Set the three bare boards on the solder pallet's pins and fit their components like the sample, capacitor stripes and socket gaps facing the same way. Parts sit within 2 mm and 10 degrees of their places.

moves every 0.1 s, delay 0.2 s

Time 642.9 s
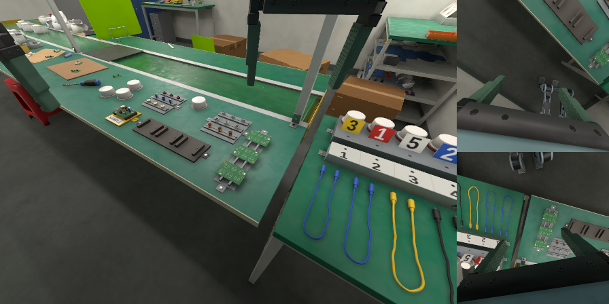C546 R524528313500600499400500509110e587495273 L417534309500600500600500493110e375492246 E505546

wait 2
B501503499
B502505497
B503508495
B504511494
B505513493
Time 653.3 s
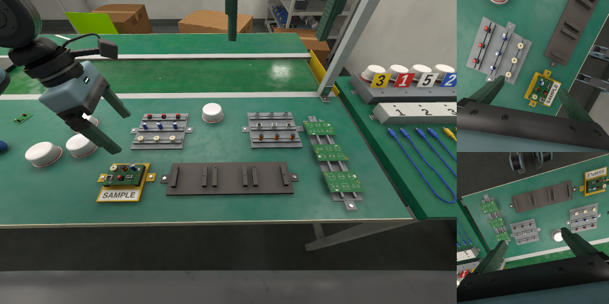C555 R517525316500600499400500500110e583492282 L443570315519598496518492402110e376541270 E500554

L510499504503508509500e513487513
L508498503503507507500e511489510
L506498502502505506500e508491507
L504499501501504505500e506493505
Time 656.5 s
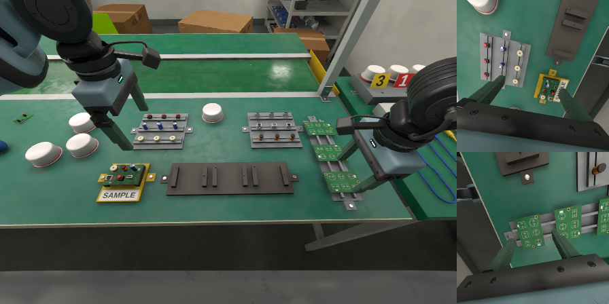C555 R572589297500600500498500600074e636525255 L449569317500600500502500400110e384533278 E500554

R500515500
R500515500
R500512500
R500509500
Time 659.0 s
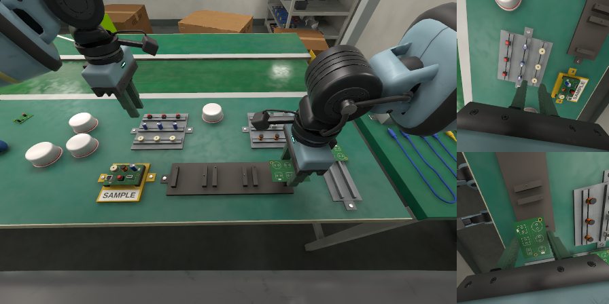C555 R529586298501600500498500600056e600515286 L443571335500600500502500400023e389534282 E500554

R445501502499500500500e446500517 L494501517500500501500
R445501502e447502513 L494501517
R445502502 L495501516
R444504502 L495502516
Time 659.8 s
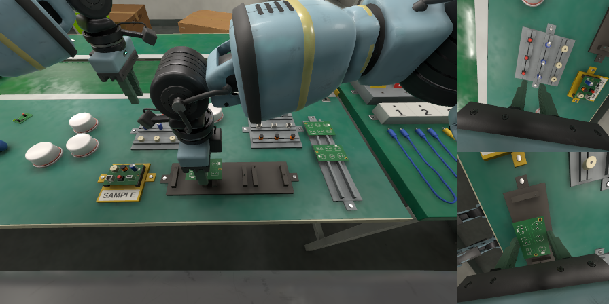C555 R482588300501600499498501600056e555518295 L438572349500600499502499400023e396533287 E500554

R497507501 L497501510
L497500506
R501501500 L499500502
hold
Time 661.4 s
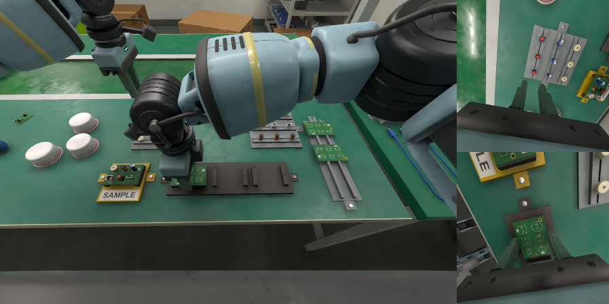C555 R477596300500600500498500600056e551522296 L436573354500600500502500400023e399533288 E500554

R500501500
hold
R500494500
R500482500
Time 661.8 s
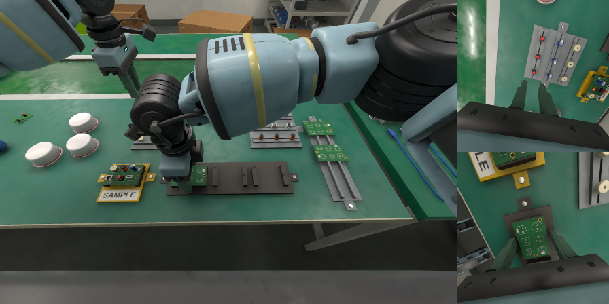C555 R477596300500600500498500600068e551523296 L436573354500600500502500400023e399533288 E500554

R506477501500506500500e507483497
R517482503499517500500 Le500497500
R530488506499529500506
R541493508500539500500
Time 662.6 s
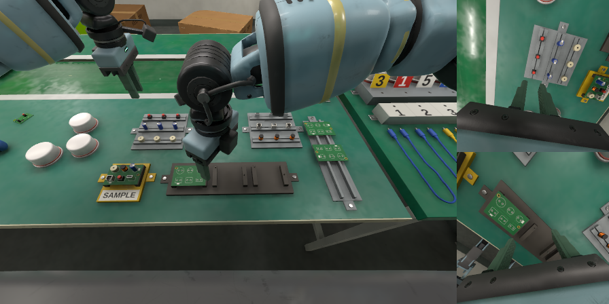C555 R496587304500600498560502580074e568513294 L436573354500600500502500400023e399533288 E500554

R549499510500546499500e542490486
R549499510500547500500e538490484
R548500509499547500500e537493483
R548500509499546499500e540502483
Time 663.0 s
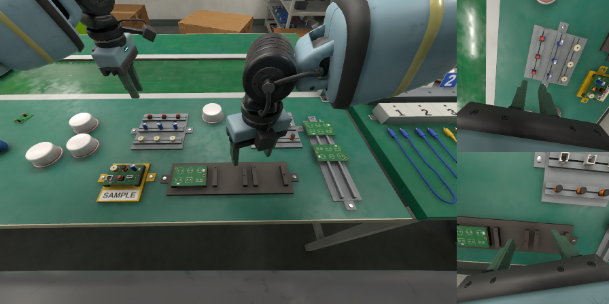C555 R520586309499600499599501514074e591508288 L436573354500600500502500400023e399533288 E500554

R549500510500546499500e539509483
R549501510500547499500e538509481
R549501510500546499500e538515480
R549502510500546499500e534513479
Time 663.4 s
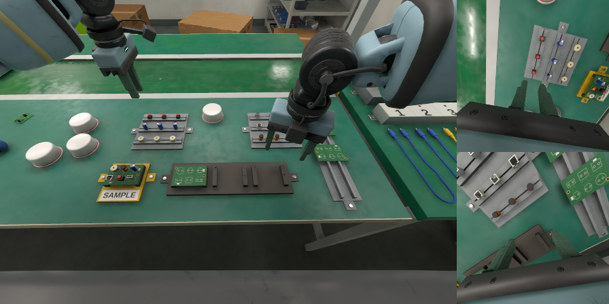C555 R541587313499600499585500447074e608511280 L436573354500600500502500400023e399533288 E500554

R549503510500547499500e531512478
R548504510500546499500e528515479
R542510508500540499500
R532519506500530499500
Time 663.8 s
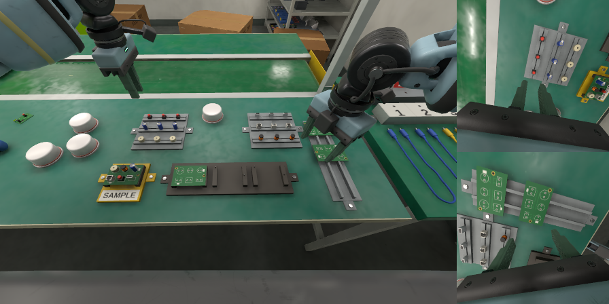C555 R560587316499600499540499408074e619515273 L436573354500600500502500400023e399533288 E500554

R518519504500519499500
R507510502
hold
hold
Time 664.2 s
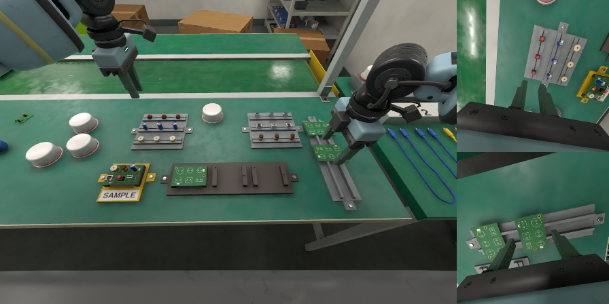C555 R571594318500600499501499400074e626521268 L436573354500600500502500400023e399533288 E500554

R500502500
R501505500
R501507500
R500507500
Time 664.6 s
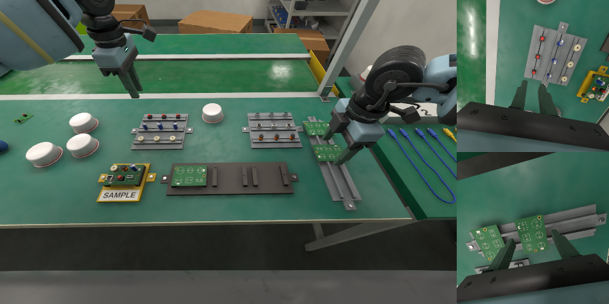C555 R572595318501600499502499400074e626521268 L436573354500600500502500400023e399533288 E500554

R500505500
R500504500
hold
hold
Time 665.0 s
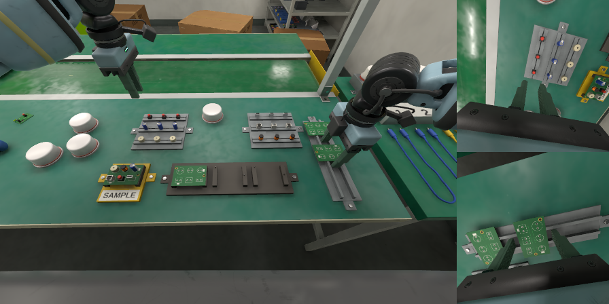C555 R572598318501600499502499400074e626523268 L436573354500600500502500400023e399533288 E500554

hold
R500500500500500500478
hold
hold
hold
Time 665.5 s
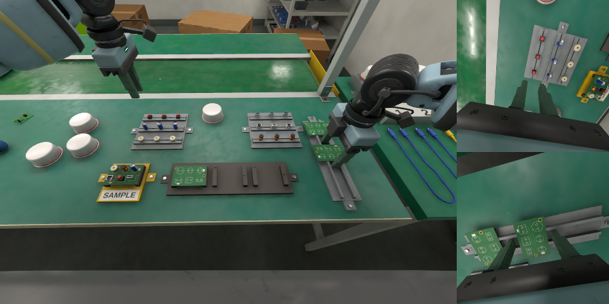C555 R572598318501600499502499400065e626523268 L436573354500600500502500400023e399533288 E500554

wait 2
R500495500500500500495
R500487500
R494479499500493500500
R484476496500481500500
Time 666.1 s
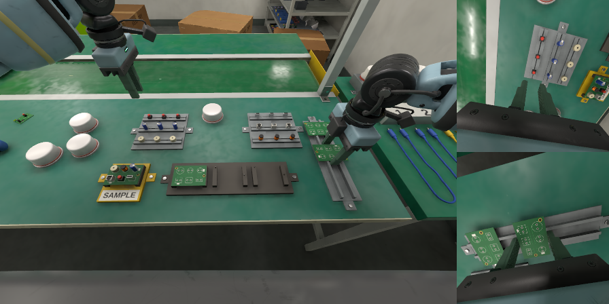C555 R572596318501600499502499400056e626522268 L436573354500600500502500400023e399533288 E500554

R473479493499467500500e488487509
R465489491499456499500e483490515
R461495490500450499500e480494518
R460498489500448500500e480497518
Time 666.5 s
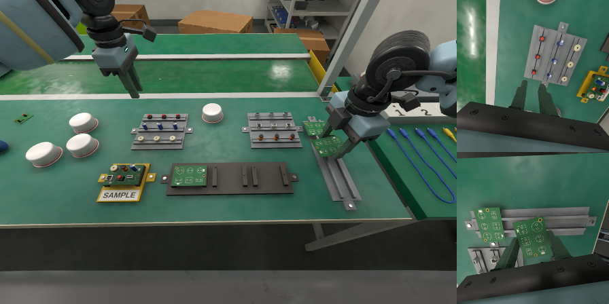C555 R563587316501600498537498407056e622517271 L436573354500600500502500400023e399533288 E500554

R461499490499448500500e478499519
R461499490499448500500e476499519
R460500490499448501500e475499518
R460500489499447501500
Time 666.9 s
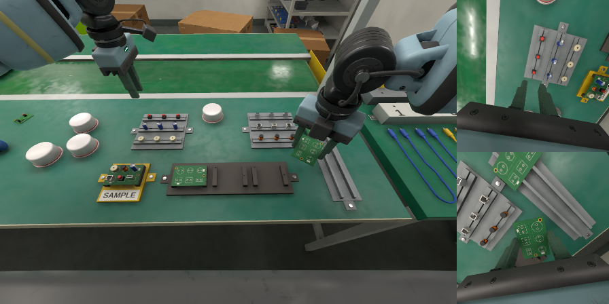C555 R546587312502600499591497459056e612517280 L436573354500600500502500400023e399533288 E500554

R461500490499448500500
R461501490499448500500
R460502490499447501500e469504516
R460502490499447501500e469502514
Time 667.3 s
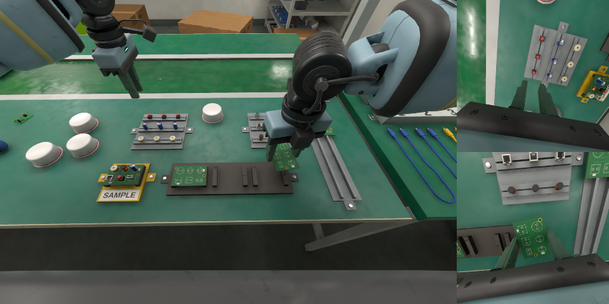C555 R529586308502600499594498535056e599518288 L436573354500600500502500400023e399533288 E500554

R460502490499448501500e468504513
R460504490499448501500e467509513
R465506491500455501500e470510510
R473507493500466501500e477506507
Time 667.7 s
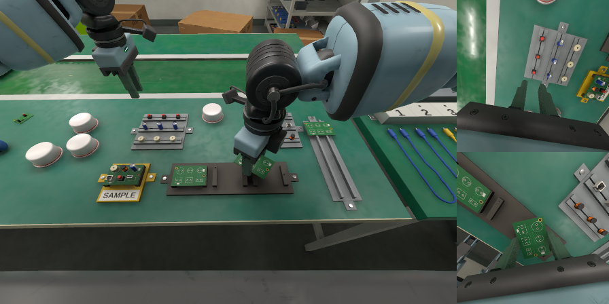C555 R514587304502600499550500587056e588518292 L436573354500600500502500400023e399533288 E500554

R483510495499479501500
R492513498500491501500
R499514499
hold
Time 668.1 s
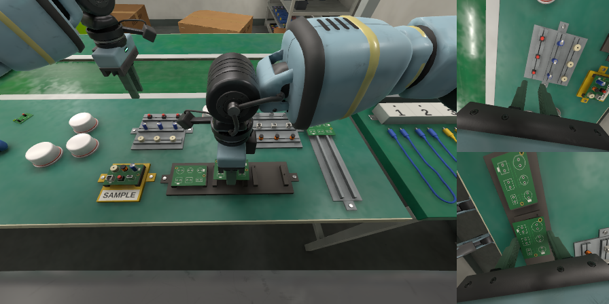C555 R502591300501600499499502600056e577523296 L436573354500600500502500400023e399533288 E500554

hold
R500500500
hold
R500501500
R500502500
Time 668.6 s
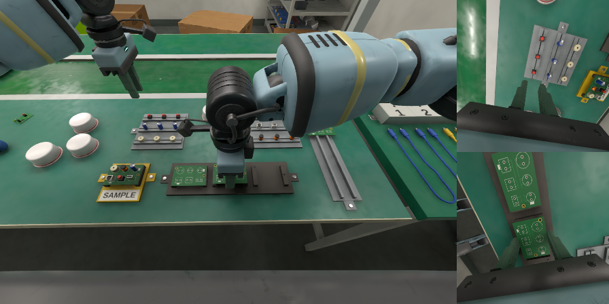C555 R502594300500600499498501600056e577524296 L436573354500600500502500400023e399533288 E500554

R500503500
R500503500
R500504500
R500505500
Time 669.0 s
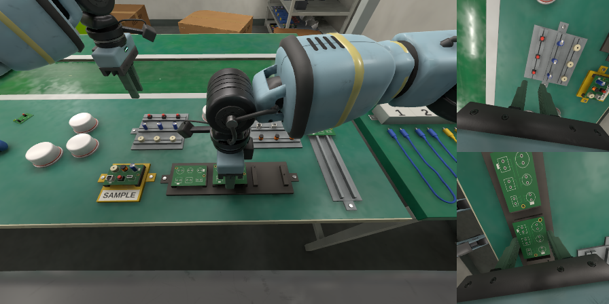C555 R502595300500600499498501600056e577525296 L436573354500600500502500400023e399533288 E500554

R500504500
hold
hold
R500501500499500500512
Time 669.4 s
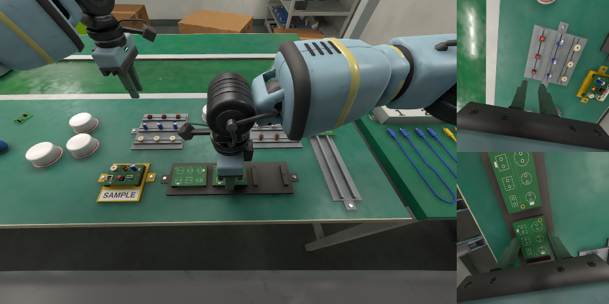C555 R502596300500600499498501600056e577525296 L436573354500600500502500400023e399533288 E500554

hold
hold
hold
R500494500
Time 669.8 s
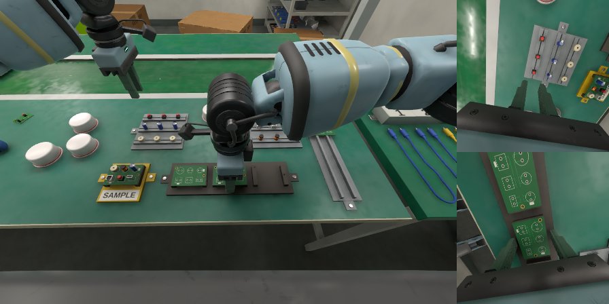C555 R502596300500600498498502600068e577526296 L436573354500600500502500400023e399533288 E500554

R500483500
R505478503
R515482509
R527489516500500500506
R539494523
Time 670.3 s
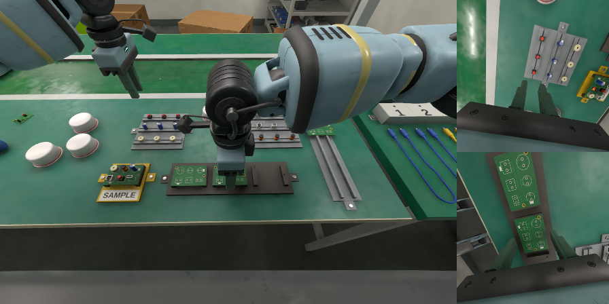C555 R503590301500600499498501600068e580522295 L436573354500600500502500400023e399533288 E500554

R545496527e538500489
R547498527e537499486
R546498527
R546499528
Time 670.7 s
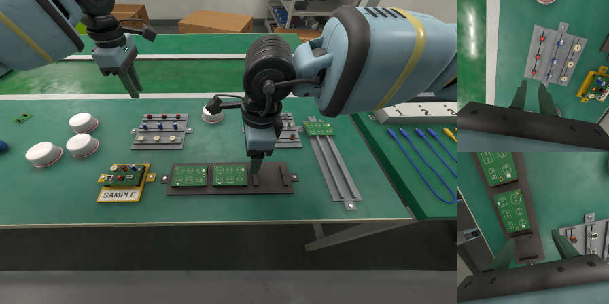C555 R520587311500600498498502600074e596522290 L436573354500600500502500400023e399533288 E500554

R546500528
R546500527
R547500527
R546501527e517502489
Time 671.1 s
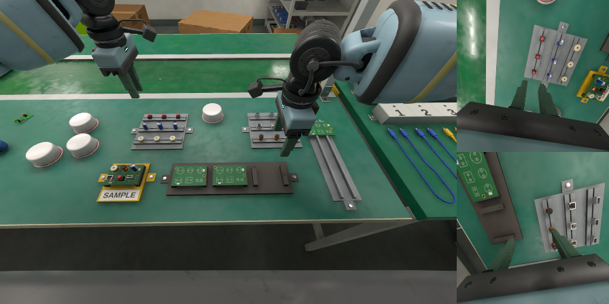C555 R540587323500600498498502600074e608525284 L436573354500600500502500400023e399533288 E500554

R546503528500501500500e514501490
R546505528
R540511524
R529519517
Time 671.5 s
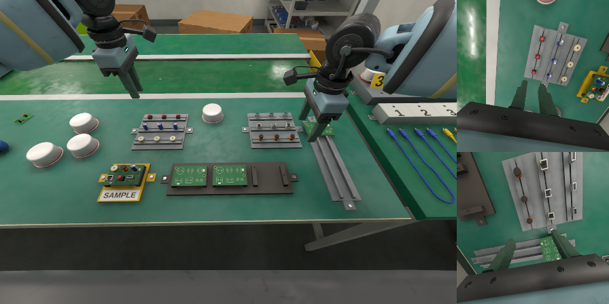C555 R560588335500600498499502600074e614527280 L436574354500600500502500400023e399533288 E500554

R517518511
R507510504
R501502501
hold
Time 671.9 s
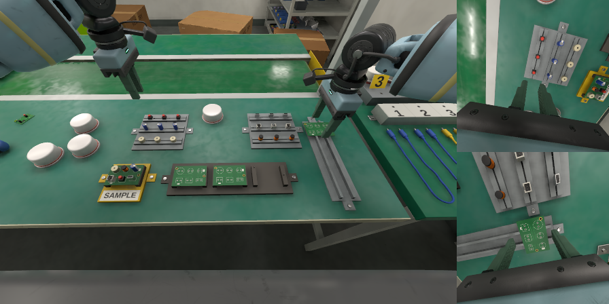C555 R571595341500600498499502600074e615530280 L436574354500600500502500400023e399533288 E500554

hold
R500502500
R500505500
R500507499
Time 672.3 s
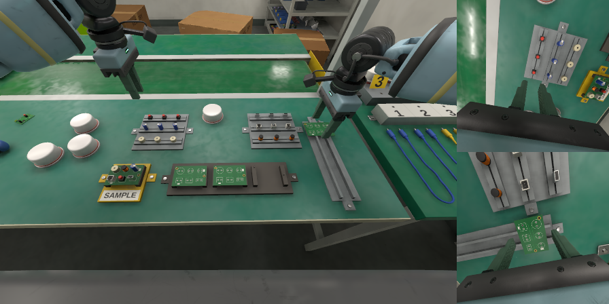C555 R571595342500600498499502600074e616531280 L436574354500600500502500400023e399533288 E500554

R500506499
R500505500
R500504500
hold
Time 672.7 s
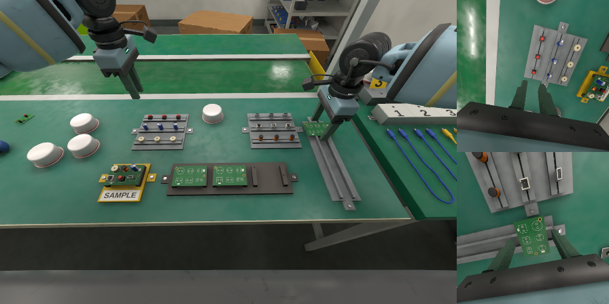C555 R571598341500600498499502600074e616532280 L436574354500600500502500400023e399533288 E500554

hold
hold
R500500500500500500478
hold
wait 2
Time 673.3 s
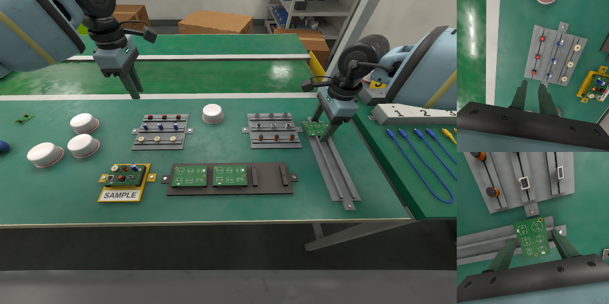C555 R571599341500600498499502600065e616532280 L436574354500600500502500400023e399533288 E500554

hold
hold
R500495500500500500495
R500487500
R496479496
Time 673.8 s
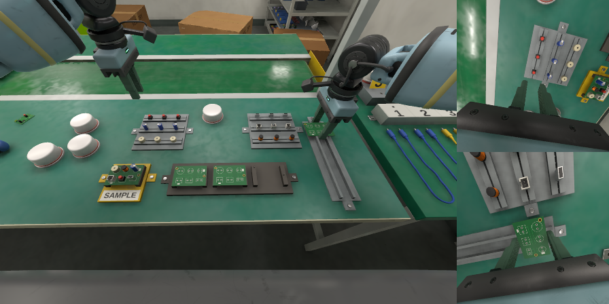C555 R571598341500600498499502600056e616532280 L436574354500600500502500400023e399533288 E500554

R488474489
R479478480
R471488474e500489499
R467496470
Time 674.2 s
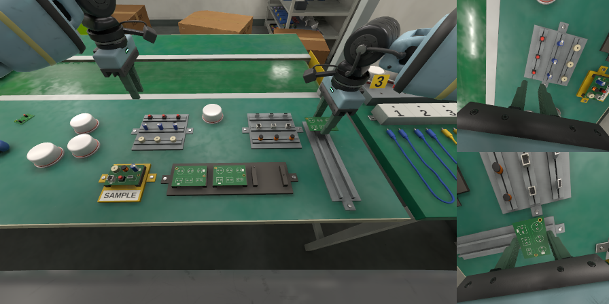C555 R566588337500600499499501600056e616528279 L436574354500600500502500400023e399533288 E500554

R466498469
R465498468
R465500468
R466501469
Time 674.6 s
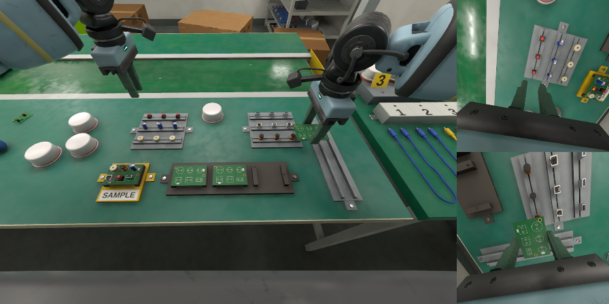C555 R552586323500600499499501600056e614524280 L436573354500600500502500400023e399532288 E500554

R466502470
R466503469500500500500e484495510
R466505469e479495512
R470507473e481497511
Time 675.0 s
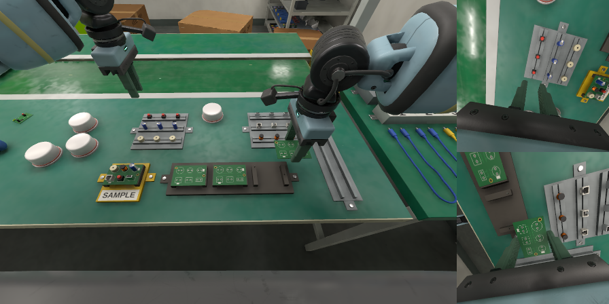C555 R539586312500600499499501600056e611523282 L436573354500600500502500400023e399533288 E500554

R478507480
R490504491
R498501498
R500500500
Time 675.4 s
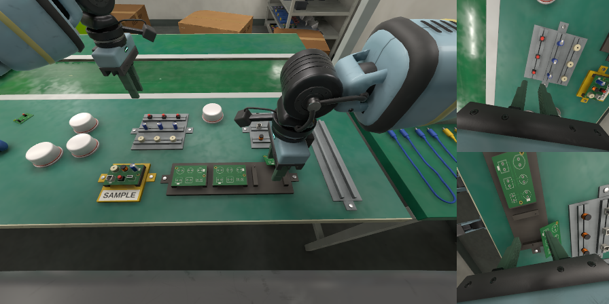C555 R528589302501600499499501600051e603522287 L436573354500600500502500400023e399533288 E500554

R500500500500501500540
R502496503498508500540
R504490506494518499540
R506490509491529498530
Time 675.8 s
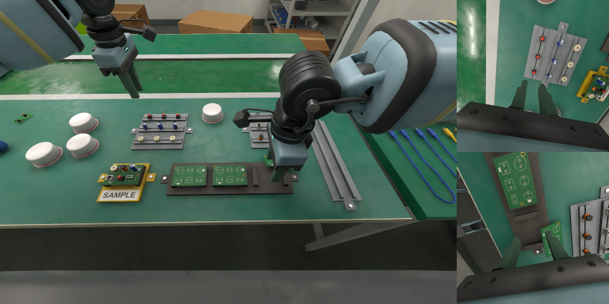C555 R528589301500600498501502600059e602522287 L436573354500600500502500400023e399533288 E500554

R506495509489537496500
R506499510489541494500e495498502
R507499510489541492500e493498503
R507499511489540491500e493498503
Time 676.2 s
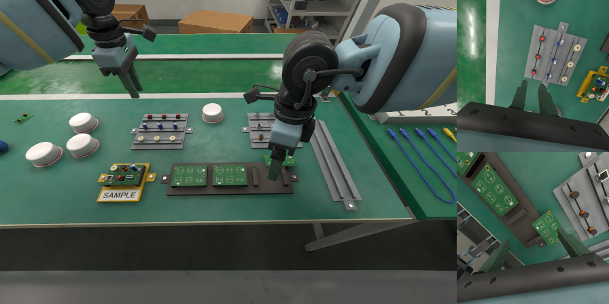C555 R530586305501599484546514588096e602522287 L436573354500600500502500400023e399533288 E500554

R507500511488540489500e492498503
R507501511489540487500
R507503510489538485500
R506511510491531486500
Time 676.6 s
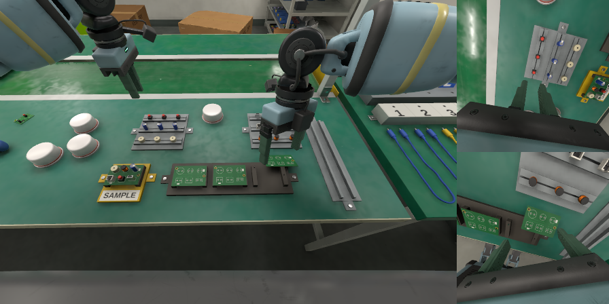C555 R533586310501594467589514543096e599521289 L436573354500600500502500400023e399532288 E500554

R505524508494522490500
R503521504497512494500
R501509502
R500501500500501500500
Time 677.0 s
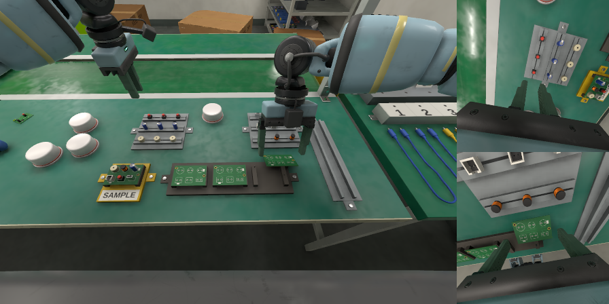C555 R536593314501589455600499501096e594525291 L436573354500600500502500400023e399533288 E500554

R500500500500500500500
hold
hold
R500503499501500501500
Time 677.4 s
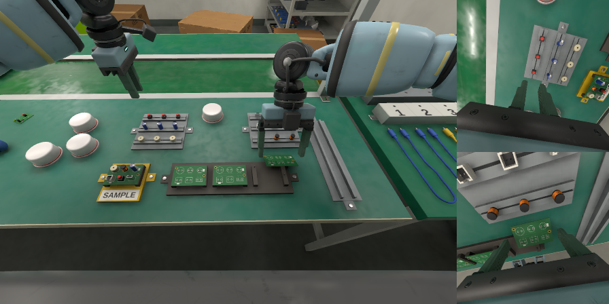C555 R536593314501589455600499500096e593525292 L436573354500600500502500400023e399533288 E500554

R500506498503499501500
R500507497503499501500
R500507497
R500507498
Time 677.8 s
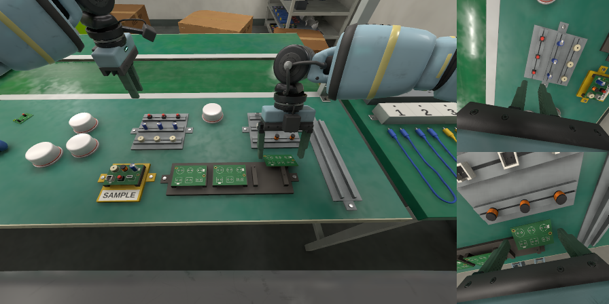C555 R536595313501591458600500501096e595526291 L436573354500600500502500400023e399533288 E500554

R500505498
hold
hold
R500500500
